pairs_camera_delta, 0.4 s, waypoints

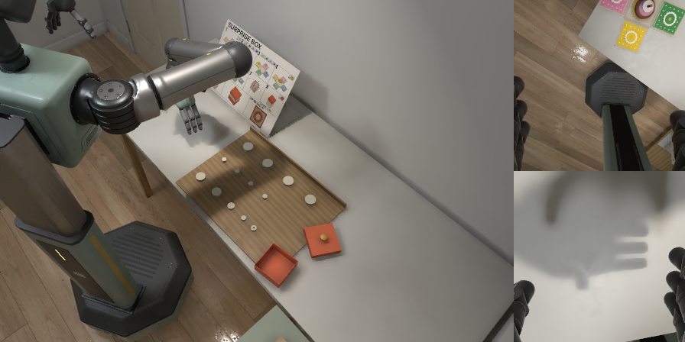R -270 -211 1559, 0 57 82, 50 71 -49, 123, tips 0 -71 145, 23 70 147, 0 70 147, -23 70 147. L -633 -485 1382, -1 58 82, 95 26 -17, 126, tips 0 76 145, 23 -74 147, 0 -74 147, -23 -74 147. Base. Camera 1252, 1 -58 -82

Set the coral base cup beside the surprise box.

R: position x=+103 y=+101 z=-63 rotation rx=-0.7 ry=+10.4 rz=+15.2 grip=-1 thumb thumb_x=+0 thumb_y=-1 thumb_z=-1 index index_x=+0 index_y=+0 index_z=+0 middle middle_x=+0 middle_y=-1 middle_z=+0 ring ring_x=+0 ring_y=+0 ring_z=+0 | L: position x=+1 y=+0 z=-1 rotation rx=+0.1 ry=+0.0 rz=+0.0 | base forward=+0 left=+0 turn_left=+0.0
